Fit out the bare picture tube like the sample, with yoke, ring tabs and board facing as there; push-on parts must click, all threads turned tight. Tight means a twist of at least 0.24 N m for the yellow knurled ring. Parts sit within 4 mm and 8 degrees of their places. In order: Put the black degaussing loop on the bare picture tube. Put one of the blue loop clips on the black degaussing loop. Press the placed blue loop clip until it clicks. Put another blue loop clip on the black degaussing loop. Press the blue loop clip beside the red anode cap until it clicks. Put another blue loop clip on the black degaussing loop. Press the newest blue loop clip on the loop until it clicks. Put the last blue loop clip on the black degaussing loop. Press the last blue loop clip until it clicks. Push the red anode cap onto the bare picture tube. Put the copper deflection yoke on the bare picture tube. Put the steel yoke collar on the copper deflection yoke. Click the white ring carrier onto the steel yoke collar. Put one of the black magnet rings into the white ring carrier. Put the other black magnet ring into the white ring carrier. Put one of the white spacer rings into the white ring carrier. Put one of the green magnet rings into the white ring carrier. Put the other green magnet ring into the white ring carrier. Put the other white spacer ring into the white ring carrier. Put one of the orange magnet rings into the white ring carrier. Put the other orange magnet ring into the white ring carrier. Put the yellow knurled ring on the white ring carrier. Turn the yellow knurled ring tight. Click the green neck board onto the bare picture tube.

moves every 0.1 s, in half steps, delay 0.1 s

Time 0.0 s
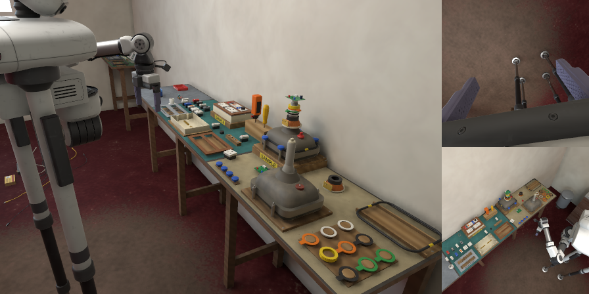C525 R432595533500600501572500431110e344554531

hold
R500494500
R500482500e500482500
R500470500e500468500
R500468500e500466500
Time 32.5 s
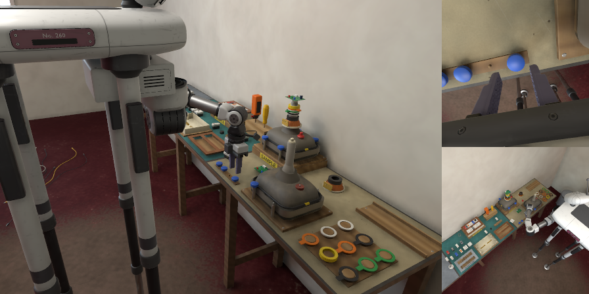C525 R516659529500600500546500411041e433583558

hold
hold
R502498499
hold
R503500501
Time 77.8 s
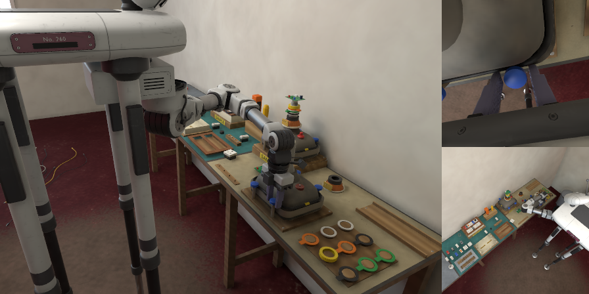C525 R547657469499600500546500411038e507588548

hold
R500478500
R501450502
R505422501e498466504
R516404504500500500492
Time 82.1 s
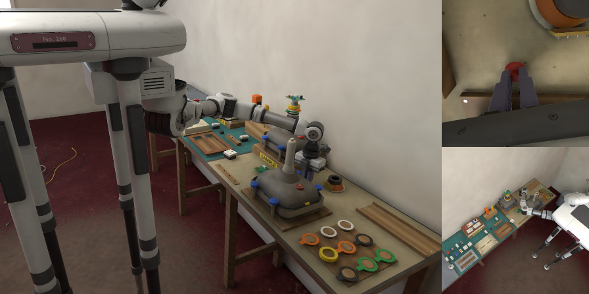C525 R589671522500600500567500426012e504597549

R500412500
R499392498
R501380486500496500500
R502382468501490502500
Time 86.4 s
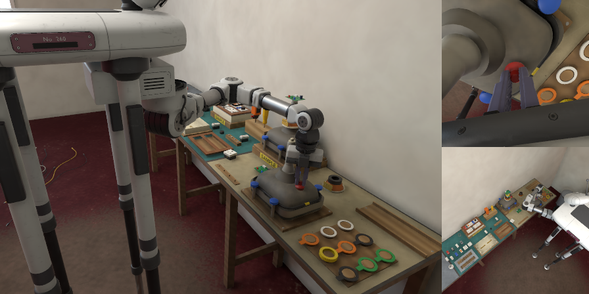C525 R570643478500600500595500470012e510580546

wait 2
R500494500500500500510
R500498500
R500500500
hold
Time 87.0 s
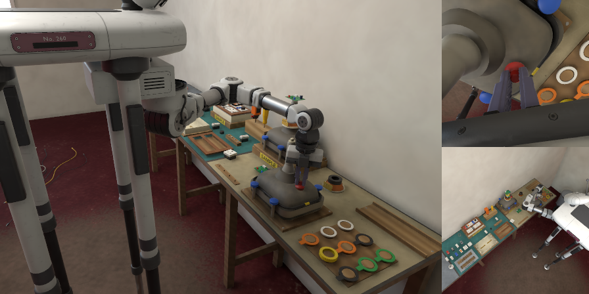C525 R570643478500600500595500470012e510580546

hold
hold
hold
R503478501
R513456502500500500540
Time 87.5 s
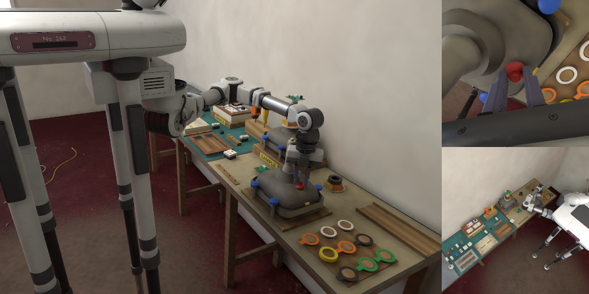C525 R570643478500600499595500470022e510580546

R548458501500498500540
R584478500500496500540
R610502501500496500540
R618518506500496500540
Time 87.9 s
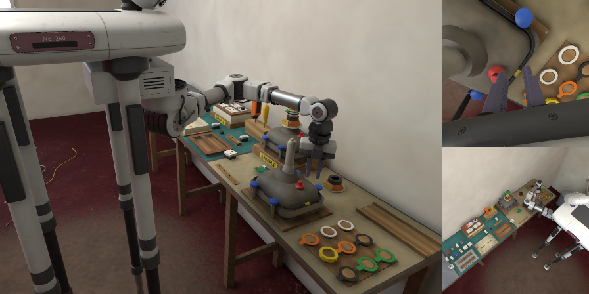C525 R582636479500600499596500472028e515576542

R619528519500496500533
R612534538500496500500
R596536566501494497500
R576534590501494497500
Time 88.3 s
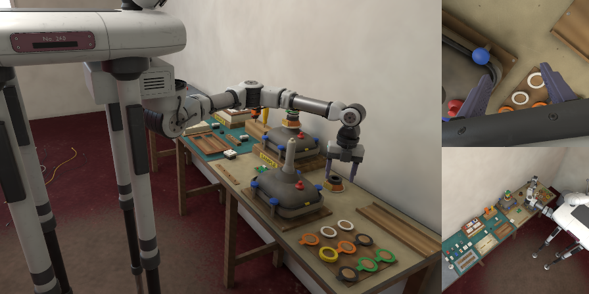C525 R606642485498600499597501475068e528579530

R549532611501494497500
R530530620
R519526617502496499500
R516526603502496499500
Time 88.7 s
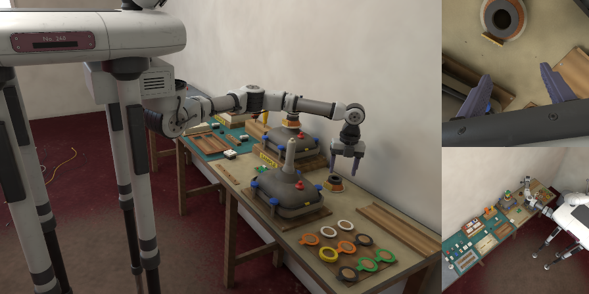C525 R616648508499600499598501478068e529583529

R511528573
R506530541502498499500
R502520515
R500508504
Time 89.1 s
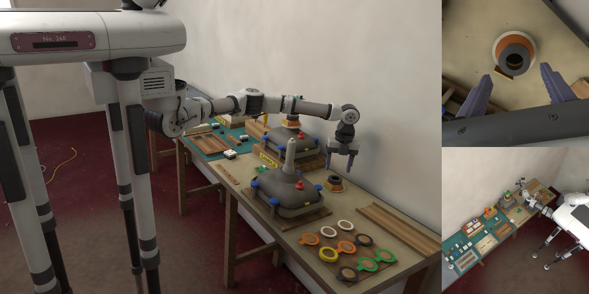C525 R617654521499600500598501480068e528586530

hold
hold
R500520500
R501540502500502500500
R501548502
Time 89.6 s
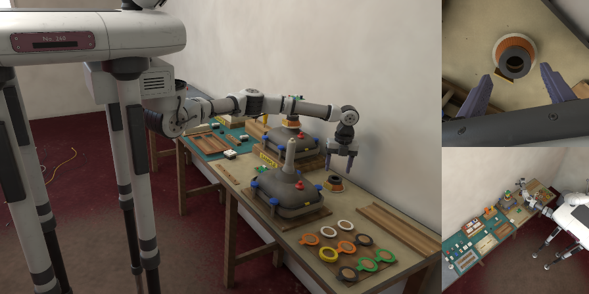C525 R617655522500600500598500480068e528588530

R501540502
R498524501
hold
hold
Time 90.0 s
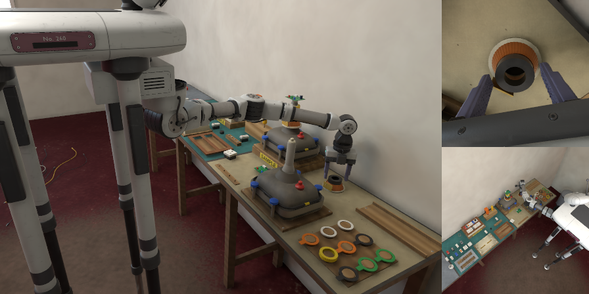C525 R617663522500600500598500479068e529592528

R500500500499500498471
hold
hold
hold
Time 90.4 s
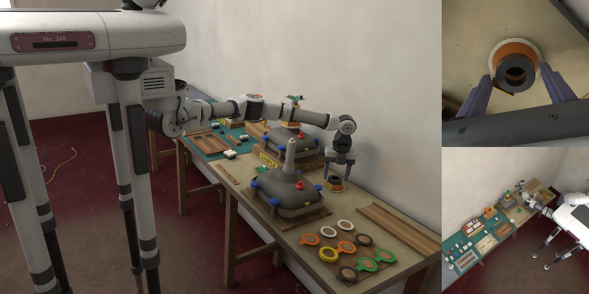C525 R617664522500600500598500479063e528592529

hold
hold
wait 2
R500476500
R500448500
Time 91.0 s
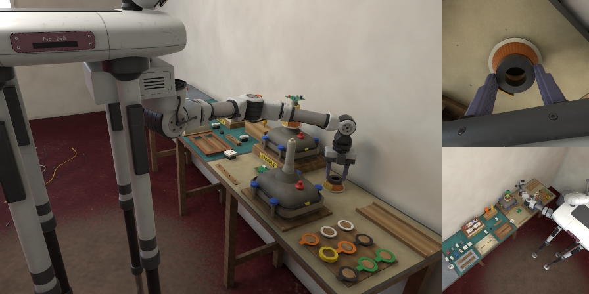C525 R617664522500600500598500479052e528592529

R500414500
R493390497
R484378493500498500500
R474378488
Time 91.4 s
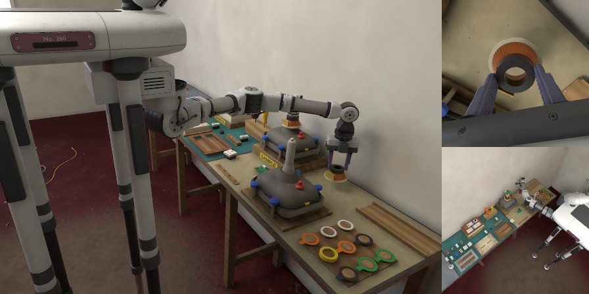C525 R617648522500600500598499479052e527584531

R463380481501496502500e476448522
R450386476e464448526
R437394470498494501500
R427402465498492501500
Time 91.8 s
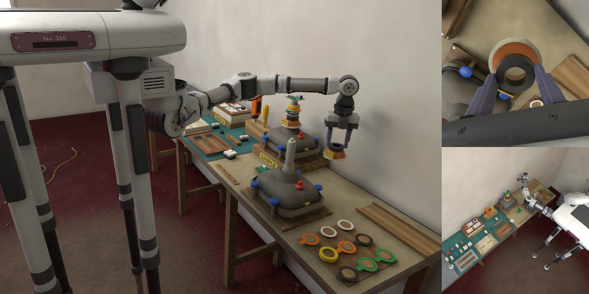C525 R610623518500600500598500482052e521571536

R417412459500492500500
R409420454501492502500
R405426452501492502500
R404428453498492501500
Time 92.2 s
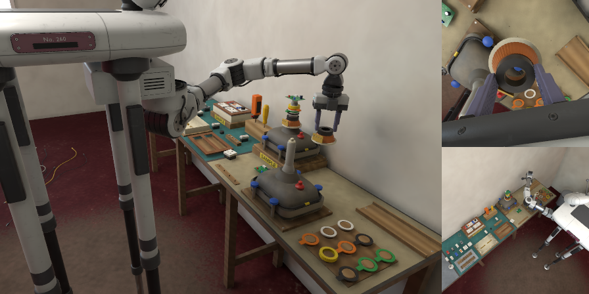C525 R593604509500600500599500487052e510561543

R404430453498490501500
R406436454498490501500
R412464455501492502500
R423496462501494502500
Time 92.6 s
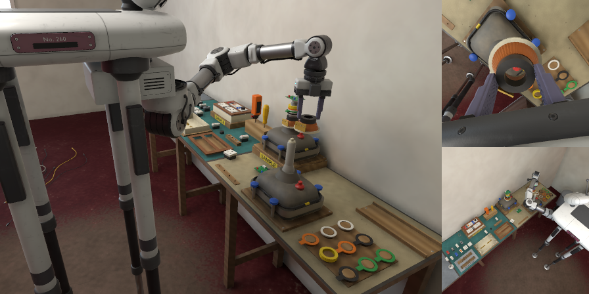C525 R573590499500600500600500494052e499552547

R453524477498496501500
R482538490
R496528498498498501500
R499510498
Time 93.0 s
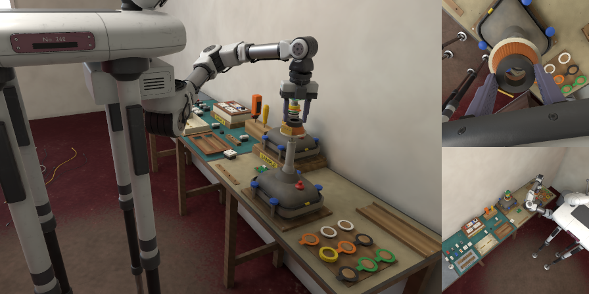C525 R562593494500600500600500497052e494552549

hold
hold
R502516503
R502534503497500499500
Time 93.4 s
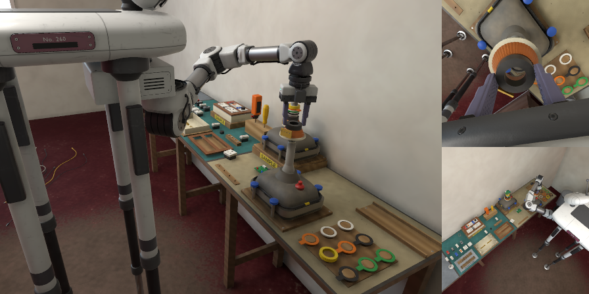C525 R562594493500600500600500498052e494553550

R501542502
R500542500
R500542500
R500536500500502500500
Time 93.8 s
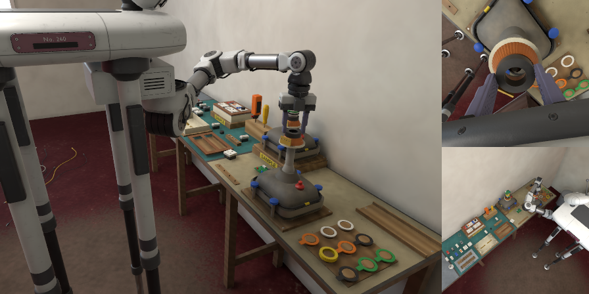C525 R562603494500600499600500498052e494558551

R500524500500516500500
R500514500500530500500
R500510500499536498500
R501510502500534500500
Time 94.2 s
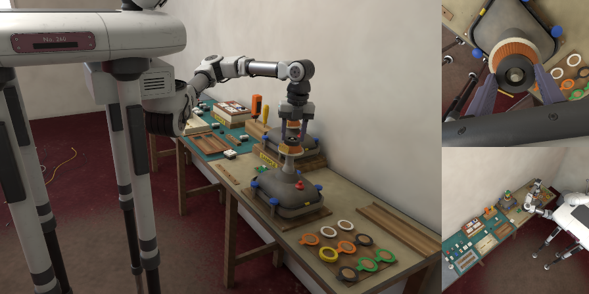C525 R562609494500600499599500486052e494562552

R501518502500522500500
R500532500
R500544500
R500550500
